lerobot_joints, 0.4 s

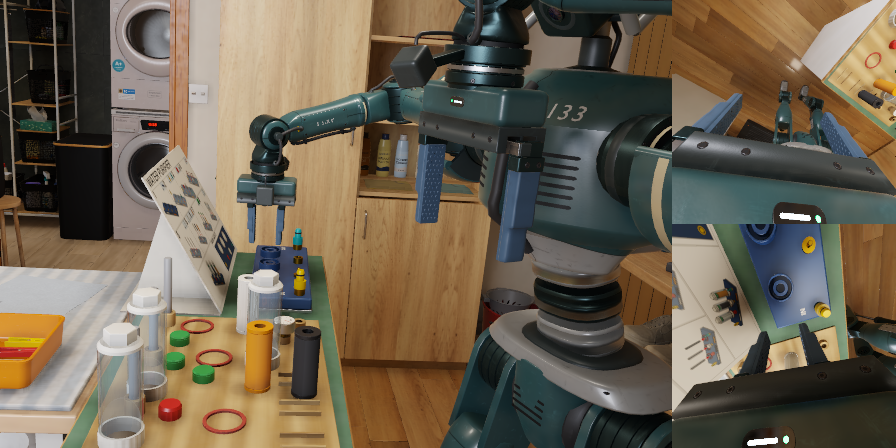R joints 80 106 -94 111 -95 79 -58, 272 -534 147, -3 -5 -100, -90 44 0, 41. L joints 140 50 -116 116 123 -90 59, 362 207 374, 0 0 -100, 0 -100 0, 110. Torso joints 479. Base. Camera 713 658 515, -43 -87 -25, -90 43 7
{"right_j1.pos": 80.4, "right_j2.pos": 106.0, "right_j3.pos": -93.7, "right_j4.pos": 111.5, "right_j5.pos": -94.9, "right_j6.pos": 78.7, "right_j7.pos": -57.8, "right_grip.pos": 38, "left_j1.pos": 139.8, "left_j2.pos": 50.2, "left_j3.pos": -115.8, "left_j4.pos": 116.5, "left_j5.pos": 123.2, "left_j6.pos": -90.2, "left_j7.pos": 59.2, "left_grip.pos": 100, "t1.pos": 478.8, "forward.pos": 0.0, "left.pos": 0.0, "turn_left.pos": 0.0}

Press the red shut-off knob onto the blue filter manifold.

{"right_j1.pos": 79.1, "right_j2.pos": 90.8, "right_j3.pos": -89.0, "right_j4.pos": 117.8, "right_j5.pos": -100.0, "right_j6.pos": 84.4, "right_j7.pos": -61.5, "right_grip.pos": 41, "left_j1.pos": 139.8, "left_j2.pos": 50.3, "left_j3.pos": -115.8, "left_j4.pos": 116.5, "left_j5.pos": 123.2, "left_j6.pos": -90.2, "left_j7.pos": 59.2, "left_grip.pos": 100, "t1.pos": 478.8, "forward.pos": 0.0, "left.pos": 0.1, "turn_left.pos": 0.0}
